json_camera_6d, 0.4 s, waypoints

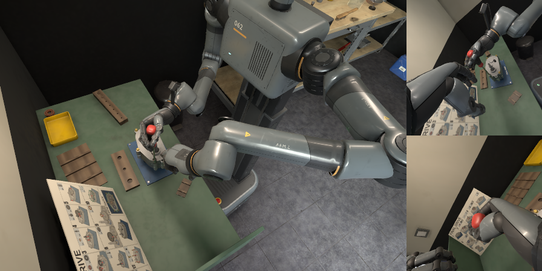R -167 24 770, 5 83 -56, -97 18 18, 0, tips 17 41 122, 24 51 124, 6 53 123, -14 58 121. L -63 96 711, -11 56 82, 78 56 -28, 58, tips 16 -9 124, 27 -84 125, 6 -84 125, -13 -40 67. Base. Camera 1807, 10 -57 -82
{"right": {"position": [-0.167, 0.024, 0.770], "rotation": [-0.255, -0.528, -0.810, -0.966, 0.183, 0.184], "gripper": 0.000, "thumb": [0.017, 0.041, 0.122], "index": [0.024, 0.051, 0.124], "middle": [0.006, 0.053, 0.123], "ring": [-0.014, 0.058, 0.121]}, "left": {"position": [-0.063, 0.096, 0.711], "rotation": [0.614, -0.612, 0.499, 0.782, 0.558, -0.278], "gripper": 0.058, "thumb": [0.016, -0.009, 0.124], "index": [0.027, -0.084, 0.125], "middle": [0.006, -0.084, 0.125], "ring": [-0.013, -0.040, 0.067]}, "base": [0.000, 0.000, 0.000]}

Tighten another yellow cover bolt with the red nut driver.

{"right": {"position": [-0.160, 0.024, 0.772], "rotation": [-0.173, -0.503, -0.847, -0.953, 0.302, 0.016], "gripper": 0.029, "thumb": [0.017, 0.024, 0.123], "index": [0.026, 0.069, 0.124], "middle": [0.006, 0.069, 0.125], "ring": [-0.015, 0.069, 0.121]}, "left": {"position": [-0.064, 0.095, 0.711], "rotation": [0.614, -0.611, 0.499, 0.782, 0.558, -0.279], "gripper": 0.058, "thumb": [0.017, -0.009, 0.123], "index": [0.027, -0.084, 0.125], "middle": [0.006, -0.084, 0.125], "ring": [-0.013, -0.040, 0.067]}, "base": [0.000, 0.000, 0.000]}
